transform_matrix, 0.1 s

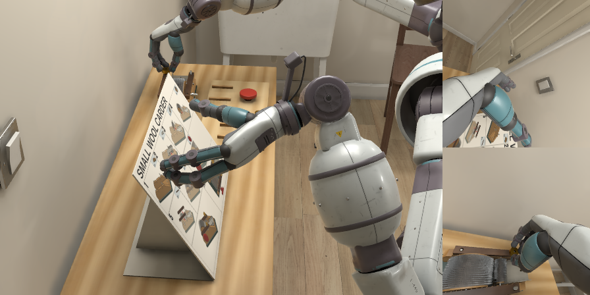R 942 41 112, 0 1 -100, 100 4 0, 12, tips 20 44 151, 34 80 154, 9 72 152. L 469 670 353, 98 13 -15, 18 -92 36, 119, tips 21 14 152, 30 -130 154, 6 -130 154. Base. Camera -31 1420 923, 41 -73 -55, -87 -50 0
right matrix: -0.040 0.999 -0.005 0.942 0.999 0.040 0.009 0.041 0.010 -0.005 -1.000 0.112; gripper: 0.012; thumb: 0.020 0.044 0.151; index: 0.034 0.080 0.154; middle: 0.009 0.072 0.152
left matrix: 0.093 0.182 0.979 0.469 0.377 -0.917 0.134 0.670 0.922 0.356 -0.153 0.353; gripper: 0.119; thumb: 0.021 0.014 0.152; index: 0.030 -0.130 0.154; middle: 0.006 -0.130 0.154
base: 0.000 0.000 0.000

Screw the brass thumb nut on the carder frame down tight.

right matrix: 0.386 0.922 -0.003 0.943 0.922 -0.386 0.002 0.045 0.001 -0.004 -1.000 0.111; gripper: 0.000; thumb: 0.025 0.058 0.147; index: 0.032 0.068 0.151; middle: 0.009 0.071 0.152
left matrix: 0.093 0.181 0.979 0.470 0.377 -0.916 0.134 0.671 0.922 0.357 -0.153 0.353
